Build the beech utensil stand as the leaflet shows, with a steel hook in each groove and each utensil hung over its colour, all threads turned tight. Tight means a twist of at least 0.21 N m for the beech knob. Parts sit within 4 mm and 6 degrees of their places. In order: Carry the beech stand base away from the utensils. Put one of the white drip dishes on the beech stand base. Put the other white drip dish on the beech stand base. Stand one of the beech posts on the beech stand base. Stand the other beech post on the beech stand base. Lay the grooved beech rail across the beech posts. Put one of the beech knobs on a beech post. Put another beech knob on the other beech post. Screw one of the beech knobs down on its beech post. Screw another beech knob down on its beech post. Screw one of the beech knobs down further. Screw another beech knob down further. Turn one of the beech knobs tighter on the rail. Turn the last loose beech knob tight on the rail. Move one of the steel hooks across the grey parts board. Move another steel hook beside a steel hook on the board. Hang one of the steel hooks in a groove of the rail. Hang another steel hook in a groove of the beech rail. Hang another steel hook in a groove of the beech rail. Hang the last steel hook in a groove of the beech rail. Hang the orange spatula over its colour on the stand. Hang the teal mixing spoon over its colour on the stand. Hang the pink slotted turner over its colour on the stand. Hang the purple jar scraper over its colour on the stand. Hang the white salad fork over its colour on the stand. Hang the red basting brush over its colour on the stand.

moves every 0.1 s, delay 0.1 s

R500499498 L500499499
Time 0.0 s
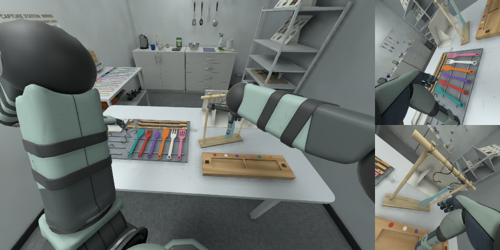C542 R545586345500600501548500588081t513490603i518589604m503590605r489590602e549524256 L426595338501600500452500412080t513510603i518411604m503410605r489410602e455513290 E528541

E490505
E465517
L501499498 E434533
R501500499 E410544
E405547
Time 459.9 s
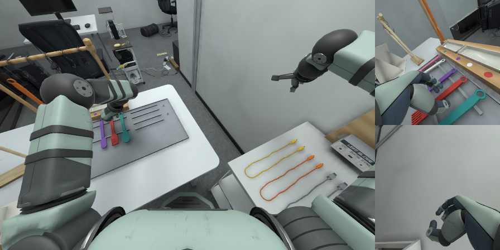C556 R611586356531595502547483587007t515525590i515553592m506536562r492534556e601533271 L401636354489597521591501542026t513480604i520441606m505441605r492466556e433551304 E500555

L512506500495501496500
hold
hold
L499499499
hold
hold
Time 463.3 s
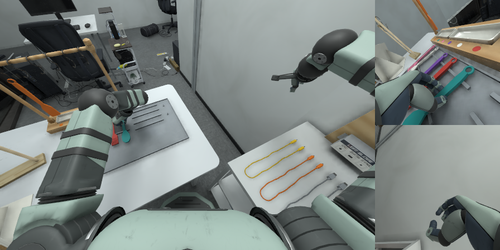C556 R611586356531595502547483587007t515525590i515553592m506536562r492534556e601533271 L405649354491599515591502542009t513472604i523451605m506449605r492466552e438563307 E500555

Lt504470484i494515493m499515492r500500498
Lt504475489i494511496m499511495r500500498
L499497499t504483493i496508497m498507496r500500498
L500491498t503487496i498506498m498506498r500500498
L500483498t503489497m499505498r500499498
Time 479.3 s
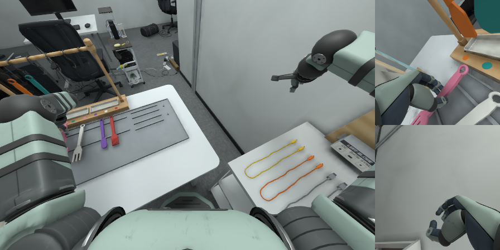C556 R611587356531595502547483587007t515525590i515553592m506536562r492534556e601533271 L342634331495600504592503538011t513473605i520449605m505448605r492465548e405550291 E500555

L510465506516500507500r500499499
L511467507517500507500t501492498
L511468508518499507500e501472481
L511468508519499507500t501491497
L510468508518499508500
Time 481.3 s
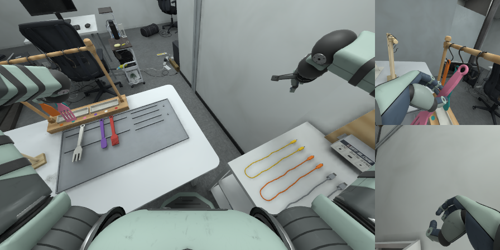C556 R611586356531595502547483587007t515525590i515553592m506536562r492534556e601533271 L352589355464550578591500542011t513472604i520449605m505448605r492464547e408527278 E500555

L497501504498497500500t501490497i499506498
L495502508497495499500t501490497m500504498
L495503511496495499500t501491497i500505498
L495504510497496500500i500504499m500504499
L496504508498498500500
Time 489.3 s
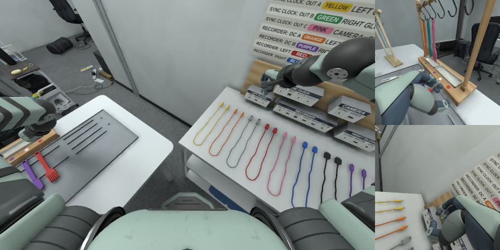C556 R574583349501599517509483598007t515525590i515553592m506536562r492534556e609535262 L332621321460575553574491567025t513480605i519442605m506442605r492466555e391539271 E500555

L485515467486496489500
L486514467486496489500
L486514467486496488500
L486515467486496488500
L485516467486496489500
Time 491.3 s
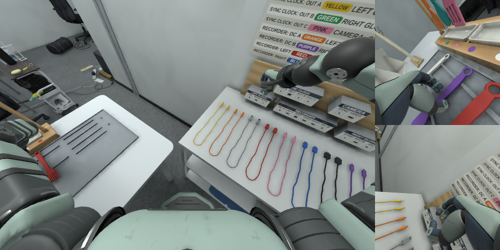C556 R574583349502599517509483598007t515525590i515553592m506536562r492534556e609535262 L318648287492600503561502580025t513480605i519442605m506442605r492466555e387564278 E500555

L501500499
L501499499
hold
Lt500498500i500501500m500502500
Lt500495500i500504500m500505500
Lt500495500
Lt500495500i500505500m500505500
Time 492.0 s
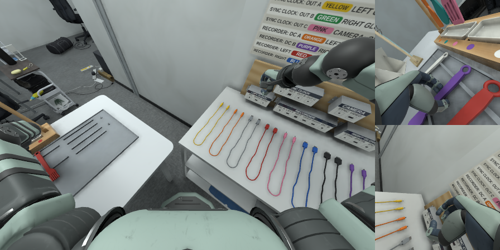C556 R574583349502599517509483598007t515525590i515553592m506536562r492534556e609535262 L318649287492600503561502579020t513477605i519444605m506445605r492466555e387564278 E500555

Lt500496500i500505500
Lt501491498i500504499m499504499r500500499
Lt502478491i499510496m499511495r500500498
Lt504467482i498515493m499517491
Lt503472486i498514494m499515492r500500498
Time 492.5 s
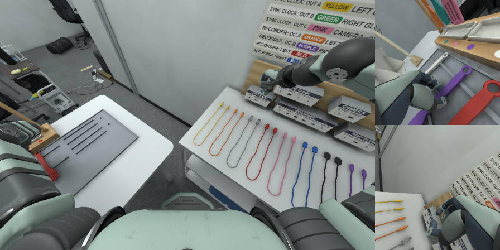C556 R574583349502599517509483598007t515525590i515553592m506536562r492534556e609535262 L318649287492600503561502579010t513471604i520448605m505448605r492466554e387564278 E500555

Lt503474488r500500498
Lt503475489i498513495m496515493r500500498
Lt502478490i498512496m499513494r500500498
Lt502480492i498510497m500511495r500500498
L501498499t501484494i499508497m500509496r500500498
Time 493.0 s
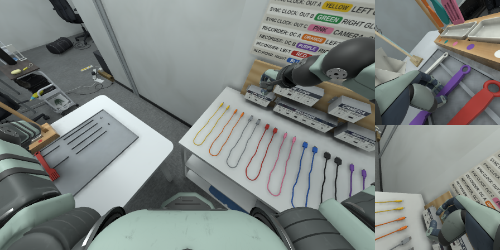C556 R574583349502599517509483598007t515525590i515553592m506536562r492534556e609535262 L318649287492600503561502579010t513471604i520448605m506449605r492466551e387564278 E500555

L501493499t501486495i499507498m499508497r500500498
L501485499t501488496m499507497r500500498
L501475499t500489496i499506498r500499498
L501468499501500501500
L500463499504500505500t501488496r500499499
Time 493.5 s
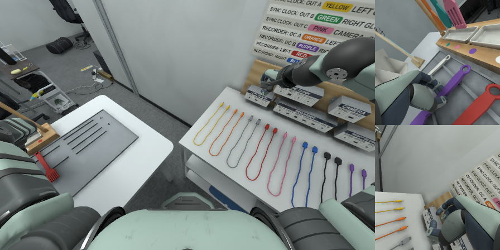C556 R574583349502599517509483598007t515525590i515553592m506536562r492534556e609535262 L318642288492600504561502579011t513472604i519448605m506449605r492466548e387557276 E500555

L498460499506499509500t501484494i499507497m499509496r500499499
L496462498509499512500t502480492i499509497m499511495
L495466499511500514500t502478492i499510497r500499499
L495468499512501515500t502477490i499511496m499512494
L495468499512501515500
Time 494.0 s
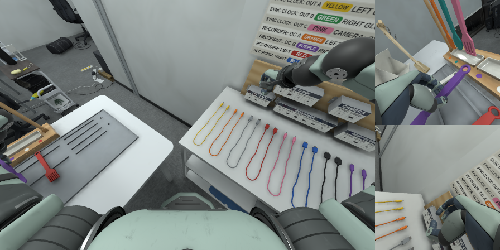C556 R574583349502599517509483598007t515525590i515553592m506536562r492534556e609535262 L315623288472594518560502580010t513472604i520449605m505449605r492464547e386540263 E500555

L495469500512500515500t502480492i498510497m500511495
L494469500512500515500t502482493i498509497m500510495
L494468500512500516500t501483493i498508497e509481490
L494468500512500516500t501485494i499507497m500508496e515479499
L494468500512500516500t501487496m500508497e518480504
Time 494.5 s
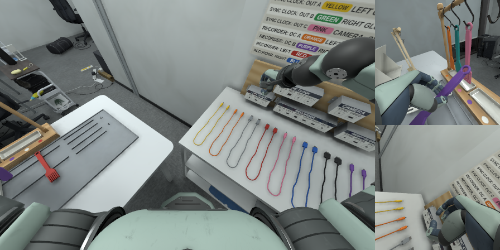C556 R574583349502599517509483598007t515525590i515553592m506536562r492534556e609536262 L311605289448577538560501580010t513472604i519449605m504449605r492464547e390529256 E500555

L494468500512500516500t501486495i500507498e517483507
L494469500512500515500t501483494i499508498m500509496e517486510
L492471501512500515500t501482494e516490514
L486480506510500513500e508502518
L480491512507501510500t501483494m499509496e497513517
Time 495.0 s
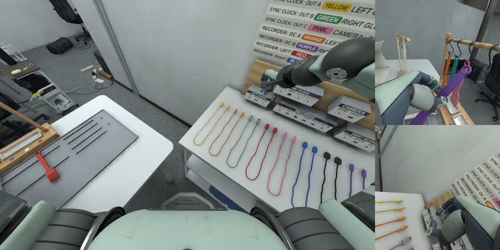C556 R574583349502599517509483598007t515525590i515553592m506536562r492534556e609536262 L306589291430549552560500580010t513472604i519449605m506449605r492464547e397524261 E500555

L481501512504500506500t501485495i499507497m499508496
L486505508t501487496i500506498m499507497
L494504503t500488496i500505498
hold
L501498499
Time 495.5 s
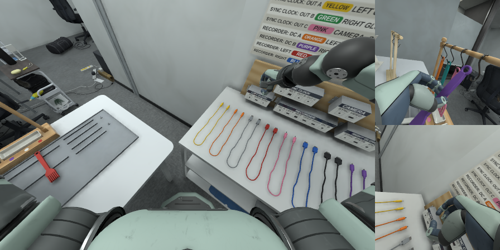C556 R574583349502599517509483598007t515525590i515553592m506536562r492534556e609535262 L298590296427542555560500580011t512473604i520449605m506449605r492464547e395529265 E500555

L501498499t501488496
L500499500
L497501503499498499500
L494502505497495497500t501486496m499508497
L492503507497493497500t501486495i499506498
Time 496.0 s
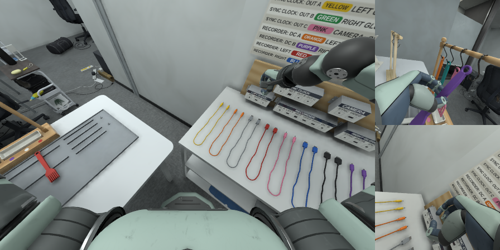C556 R574583349502599517509483598007t515525590i515553592m506536562r492534556e609535262 L297590297427543553559501581011t512473604i520449605m506449605r492464547e394531267 E500555

L492504507497494498500
L493504506498496499500m500508496
L494503504
L495503502501500501500
L496503502503500502500t501485495
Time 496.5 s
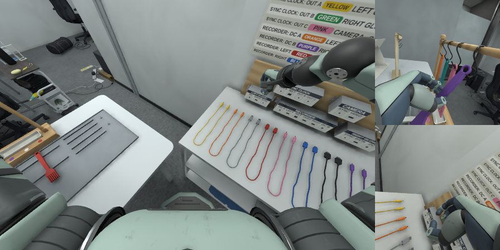C556 R574583349502599517509483598007t515525590i515553592m506536562r492534556e609535262 L293593300424547545552502585011t512472604i520449605m506449605r492464547e392538272 E500555

L496504503504500504500t502484495i499507498m499509496
L496504504504500506500
L496505503505500507500
L496505503505500507500
L495505503505500507500t501486495i499506498m499508496
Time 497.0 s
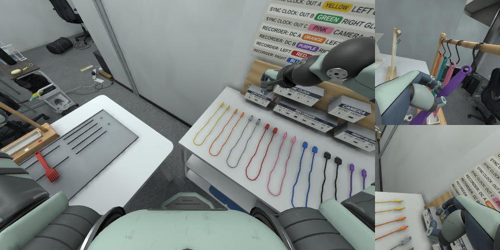C556 R574583349502599517509483598007t515525590i515553592m506536562r492534556e609535262 L290595302420536548552500585011t513472604i520449605m506449605r492464547e390544274 E500555

L495505503505501507500t501488496m499507497
L496505503505501507500t501489496i499505498
L496504503506500507500
L496504504506500507500
L496504504505500507500t501485495i499507498m500508496
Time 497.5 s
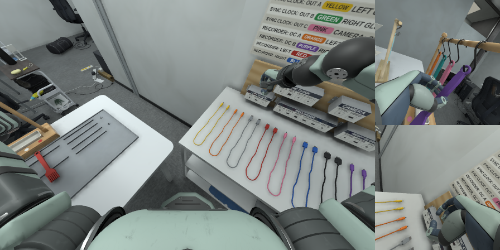C556 R574583349502599517509483598007t515525590i515553592m506536562r492534556e609535262 L287598304417521551552498585011t513473604i519449605m505449605r492464547e388553277 E500555

L495503504505500508500t502481493i499509497m500510495
L495503504506500508500t502479492i499510497m500511495
L496504504506500507500
L496504503505500507500i499509497
L496503503505500506500t501481493i499508497m499510496
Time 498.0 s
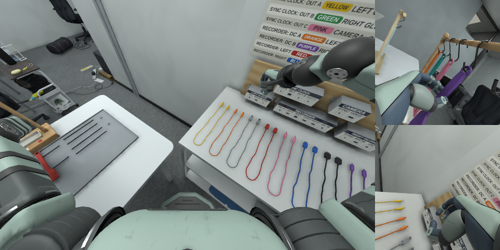C556 R574583349502599517509483598007t515525590i515553592m506536562r492534556e609535262 L284601307415505552552497585010t513472604i520449605m506449605r492464547e388566280 E500555

L497502502504501505500t501483494i499507497m499509496
L499500501502501503500t501486495i499506498m499508497
Lt501487496i499505499m499507497
Lt501488497
Lt501489497
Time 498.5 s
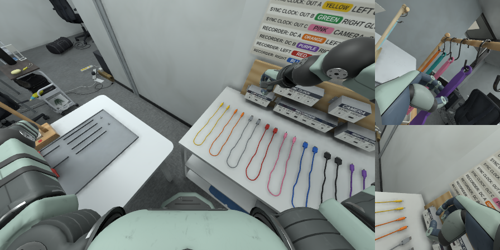C556 R574583349502599517509483598007t515525590i515553592m506536562r492534556e609535262 L282601308415497553553496585011t512472604i520449605m505449605r492464547e388571280 E500555

Lt501492498i499504499m500505498
Lt500497499i500501499m500502499
Lt500500499i500499500m500499500
hold
Lt500500499i500499500m500499500
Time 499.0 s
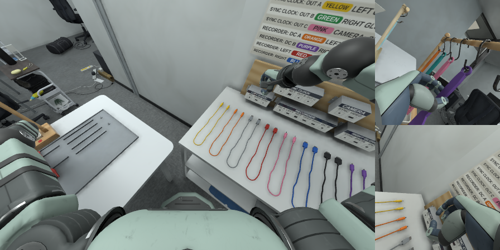C556 R574583349502599517509483598007t515525590i515553592m506536562r492534556e609535262 L283602308415497553553496585013t512474604i520448605m505448606r492464547e388571280 E500555

Lt500501500i500499500m500499500
Lt500503500i500496500m500497500
Lt500506501i500494500m500494500r500501502
Lr500501504
Lt500503500r500501505
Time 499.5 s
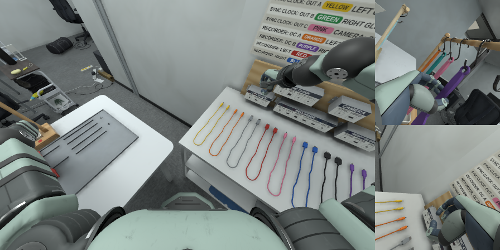C556 R574583349502599517509483598007t515525590i515553592m506536562r492534556e609535262 L283601308415497553553496585022t512478604i520443605m505444606r492464548e388571280 E500555

Lr500501505
Lr500501504
Lr500501504
hold
L502499498
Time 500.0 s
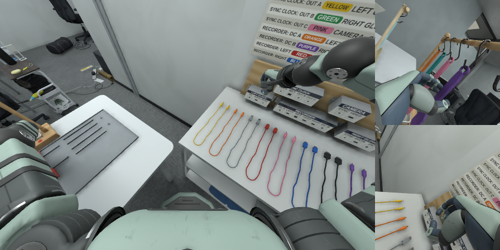C556 R574583349502599517509483598007t515525590i515553592m506536562r492534556e609535262 L283601308415497553553496585025t512480604i520441605m505441606r492466555e388571280 E500555

L507499495
L513499491
L520500485499500499500
L524503480497500497500
L520507479494501492500
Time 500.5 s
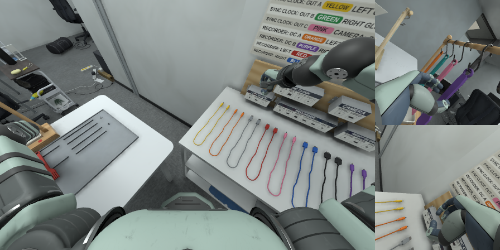C556 R574583349502599517509483598007t515525590i515553592m506536562r492534556e609535262 L289602304415499553553497585025t512479604i520441605m505441606r492466556e388560278 E500555

L512510480491502488500
L506512481489502486500
L504514482488502485500
L503514483488503485500e503483495
L503513483487503485500
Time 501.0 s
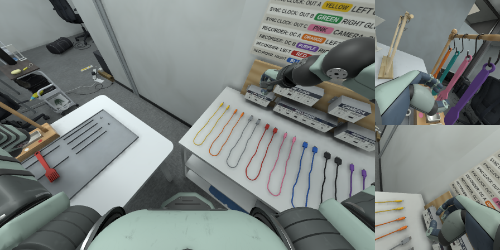C556 R574583349502599517509483598007t515525590i515553592m506536562r492534556e609535262 L294610295420528554556500583025t512479604i520441605m505441606r492466556e388548273 E500555

L503512483487503485500
L503512483488503485500
L503512483488503485500
L503513484488502486500
L503513484488502486500
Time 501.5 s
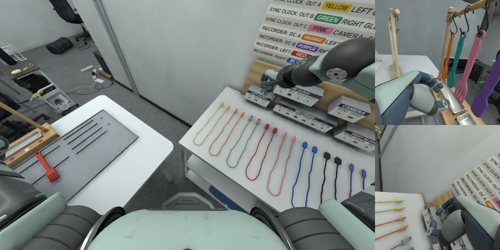C556 R574583349502599517509483598007t515525590i515553592m506536562r492534556e609536262 L295618286435560548561503579025t512479604i520441605m505441606r492466556e388543270 E500555

L502513485489503485500
L502513484488503485500
L502513483488503485500
L502513484488502485500
L502513485488502486500
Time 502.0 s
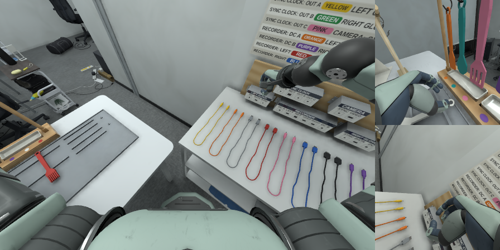C556 R574583349502599517509483598007t515525590i515553592m506536562r492534556e609536262 L297627277457583535566503575025t512479604i520441605m505441606r492466556e387544269 E500555

L502514484488503486500
L502514484488503486500
L502514485488503485500
L502513486489503486500
L502511487490502488500
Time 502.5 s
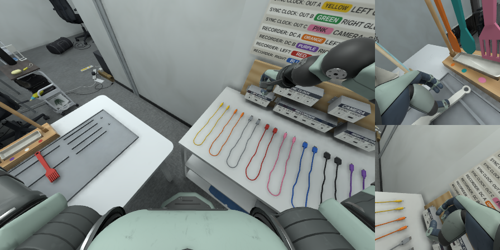C556 R574583349502599517509483598007t515525590i515553592m506536562r492534556e609536262 L298635269483597515570501571025t512479604i520441605m505441606r492466556e384552269 E500555

L502509490492502491500
L502505494496501495500
hold
hold
L502503499500499500500
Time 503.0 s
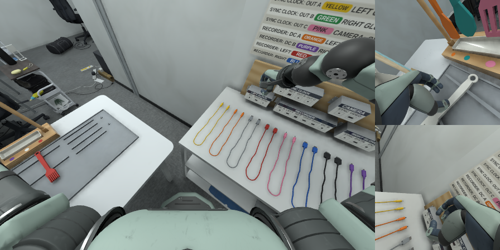C556 R574583349502599517509483598007t515525590i515553592m506536562r492534556e609536262 L299639265494600506572500570025t512479604i520441605m505441606r492466556e383556269 E500555

L502510500499499501500
L503517500499499501500
L503521501499499501500
L502518501
L502512500
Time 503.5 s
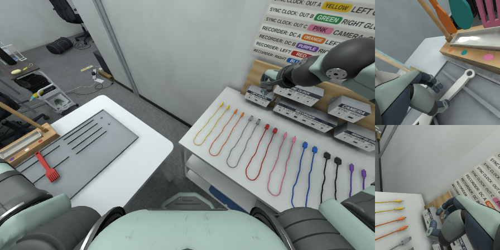C556 R574583349502599517509483598007t515525590i515553592m506536562r492534556e609536262 L300647266493600505570502571025t512479604i520441605m505441606r492466556e382562271 E500555

L501505499
L501501499
hold
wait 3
Lt500498501i500504500m500504500
Lt500496501i500505500m500506500
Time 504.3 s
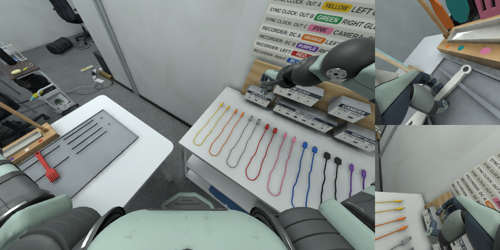C556 R574583349502599517509483598007t515525590i515553592m506536562r492534556e609536262 L300649266493600505570502571025t512480604i520441605m505441606r492466556e382564271 E500555

Lt500496500i500505500
Lt500494500i500505500m500505500
Lt501494499i500503500m500503499
Lt502482494i499508497m500508496r500500498
Lt503472488i498513495m499514493
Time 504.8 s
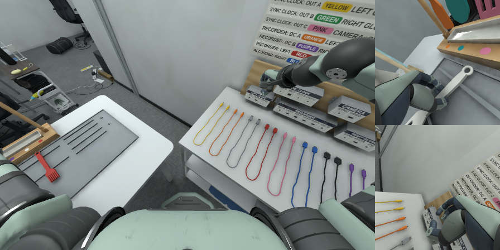C556 R574583349502599517509483598007t515525590i515553592m506536562r492534556e609536262 L300649266493600505570502571013t513474605i520448606m505448606r492466556e382564271 E500555

Li498513495r500500497
Lt502476489
Lt502477490m500512494r500500498
Lt502479491i499511496m501511495r500500498
Lt501482493i499510497m501510496r500500498
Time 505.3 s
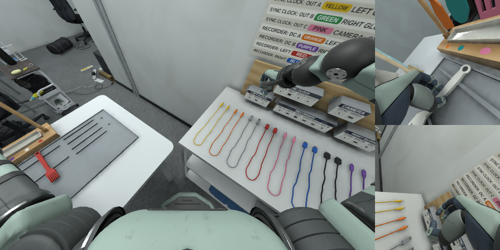C556 R574583349502599517509483598007t515525590i515553592m506536562r492534556e609536262 L300649266493600505570502571010t513471604i519448605m504449605r492466552e382564271 E500555

Lt501484494i499508497m501508497r500500498
Lt500492498i499504499m499504499r500500499
Lt500499500i499500500m499501500r500500501
Lt500501500i500499500m499500499
hold
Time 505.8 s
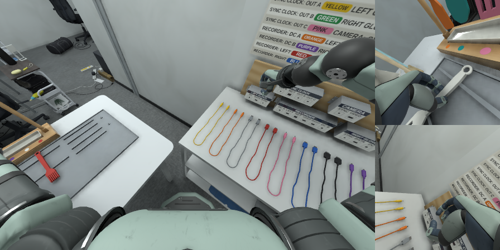C556 R574583349502599517509483598007t515525590i515553592m506536562r492534556e609536262 L300649266493600505570502571012t512473605i520448605m505448606r492466551e382564271 E500555

Lt500500499i500499499m500499499
Li500498500
Lt500501499m499498500
hold
Lt500501500m500499500
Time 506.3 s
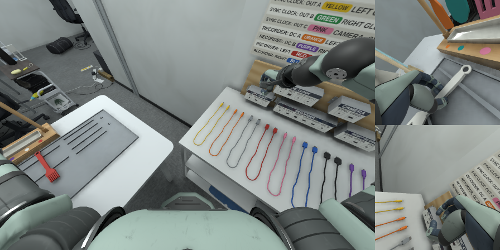C556 R574583349502599517509483598007t515525590i515553592m506536562r492534556e609536262 L300649266493600505570502571016t513474604i520446605m504446605r492466551e382564271 E500555

Lt500502501r500500502
L501500499r500500503
L501501499r500500503
L501501499r500500502
Lm501499500
hold
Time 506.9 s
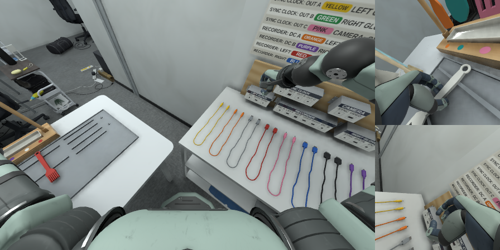C556 R574583349502599517509483598007t515525590i515553592m506536562r492534556e609536262 L300650266493600505570502571018t512476604i520445605m505445605r492466555e382564271 E500555

hold
Lt500496500i500503500m500503500r500500501
Lt501496499i500501500m500501500
Lt502484495i499507498m499507498r500500499
Lt501500500i500501500m500501500r499500500
Lt500495499i500504499m500503499
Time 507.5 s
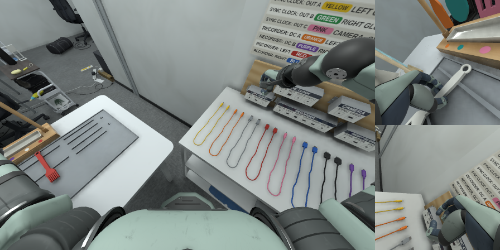C556 R574583349502599517509483598007t515525590i515553592m506536562r492534556e609536262 L300650266493600505570502571012t513472604i520447605m505447605r492466555e382564271 E500555

Lt502481493i499511496m500509496r500500498
Lt504467483i497517493m499515492
Lt505465481i497518493m499516492
Lt505467482i497518493r500500498
Lt504469483r500500498
